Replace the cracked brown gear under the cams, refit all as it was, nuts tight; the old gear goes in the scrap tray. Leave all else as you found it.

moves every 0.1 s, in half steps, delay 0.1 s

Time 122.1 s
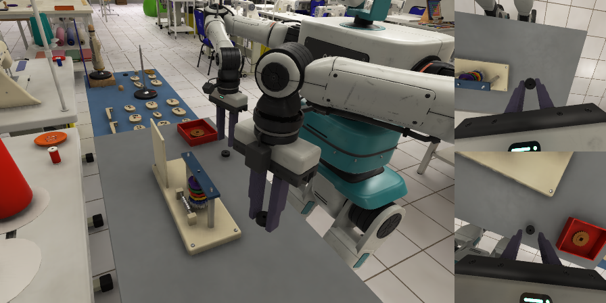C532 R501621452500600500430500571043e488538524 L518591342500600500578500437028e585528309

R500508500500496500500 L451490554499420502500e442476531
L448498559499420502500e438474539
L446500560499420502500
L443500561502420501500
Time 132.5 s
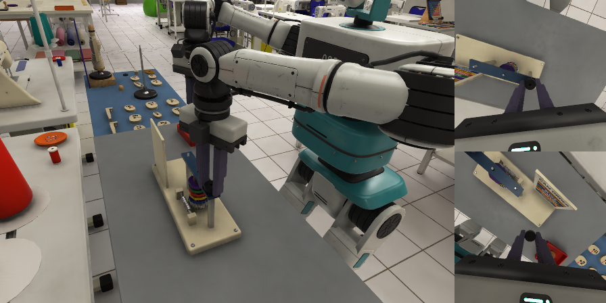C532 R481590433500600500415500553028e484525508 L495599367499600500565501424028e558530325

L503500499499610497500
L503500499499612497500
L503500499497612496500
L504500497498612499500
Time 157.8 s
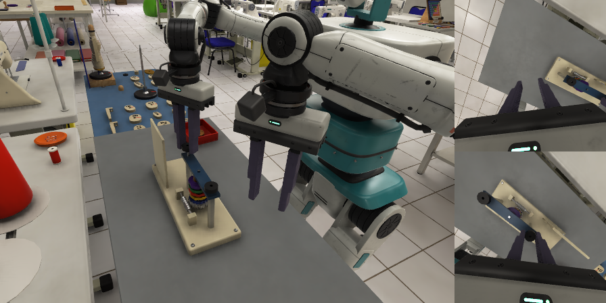C532 R478596401500600500415500553028e482525476 L521584344500600500412500547044e585533308

R499510502
R500510500
R500508500
R500506500
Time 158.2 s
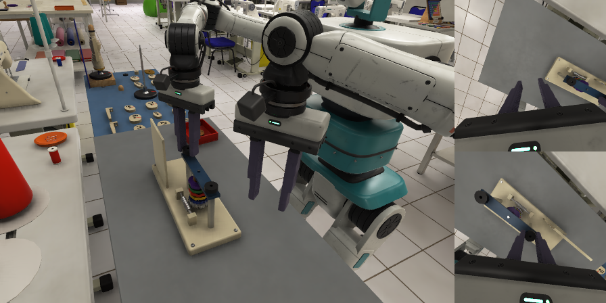C532 R478598401500600500415500553028e481527476 L521584344500600500412500547044e585533308

hold
hold
R500502500500546500500
R500502500500592500500e504486497
R500502500501608498500
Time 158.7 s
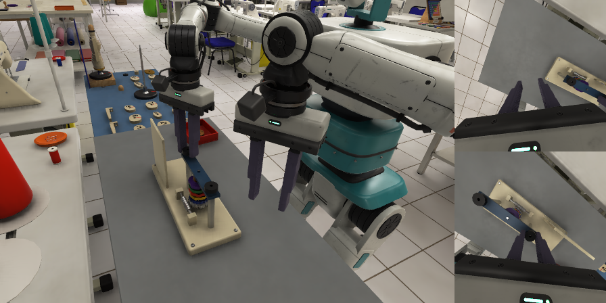C532 R478598401500600500430500572028e482525476 L521584344500600500412500547044e585533308

R500502500501608498500
R500502500500608500500e505484498
R500502500500610500500
R500502500500610500500
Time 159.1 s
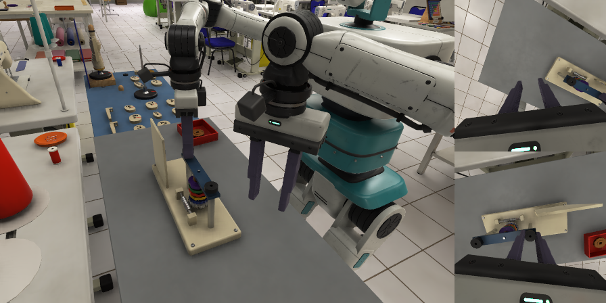C532 R478598401500600500504500600028e483522476 L521584344500600500412500547044e585532308

R500502500498610499500e507480499
R500502500498610499500
R500502500500610500500
R500502500500610500500
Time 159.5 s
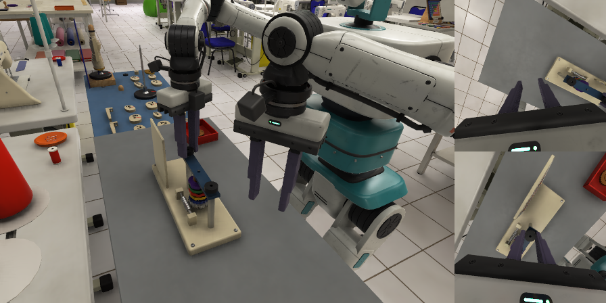C532 R478599401500600500576500565028e484518475 L521584344500600500412500547044e585533308

R502502501500608500500e508480497
R502502501501608498500
R502502501499610497500e512478495
R502502501498610499500
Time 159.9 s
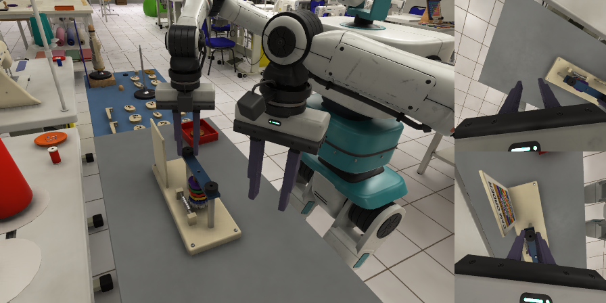C532 R478599401500600500599500488028e486514474 L521584344500600500412500547044e585533308

R502502501500610500500
R502502501501610498500
R502502501499610497500
R502502501499608497500e516474490
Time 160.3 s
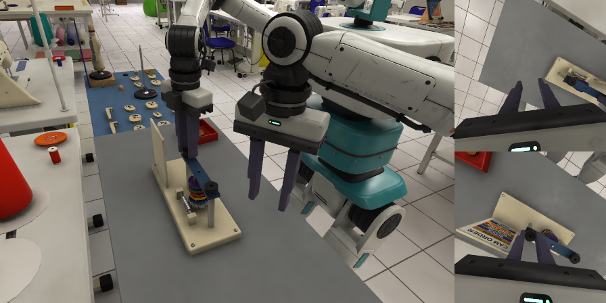C532 R478599401499600500567501426028e488510473 L521584344500600500412500547044e585533308

R502502501498608499500
R502502501500610500500e510484494
R502502501500610500500
R502502501498610499500e499502502
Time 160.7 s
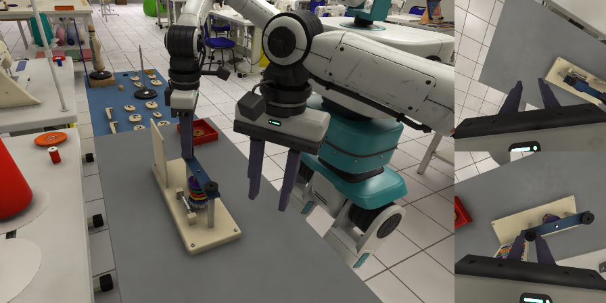C532 R478599401500600500481500402028e492505470 L521584344500600500412500547044e585532308

R502502501498610499500e496506504
R502502501498608499500e496504503
R502502501501602498512
R500502500501570498500
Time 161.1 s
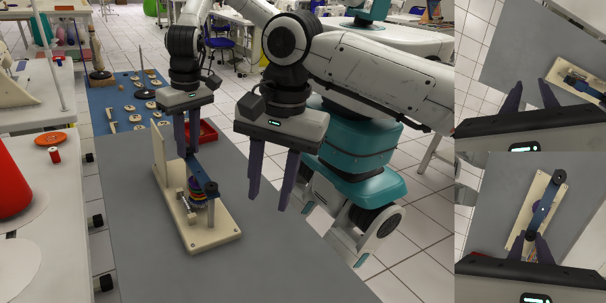C532 R478599401500600500421500439028e491505471 L521584344500600500412500547044e585532308

R500502500500526500500
R500502500500464500500
R500500500500414500500
R500500500500392500500
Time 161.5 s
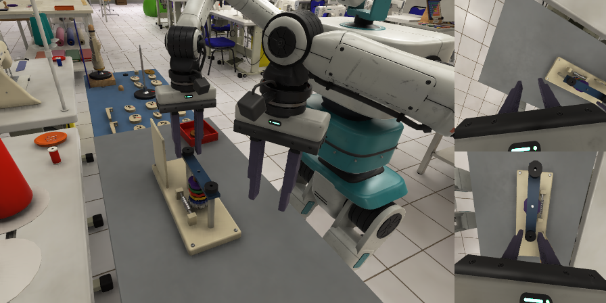C532 R478599401500600500415500447040e491506471 L521584344500600500412500547044e585532308

R500500500500388500500
R500500500500388500500
R500500500500388500500
R500500500500390500500
